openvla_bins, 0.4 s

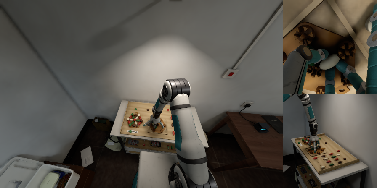R 134 312 982, 0 70 71, 14 -70 70, 22, tips 0 -19 147, 100 -32 140, 11 15 147, -12 16 147, -89 -29 145. Base. Camera 953, 0 -70 -71

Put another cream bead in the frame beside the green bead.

137 113 109 128 136 136 72 128 118 128 136 125 121 134 136 128 122 136 128 114 124 120 128 128 128
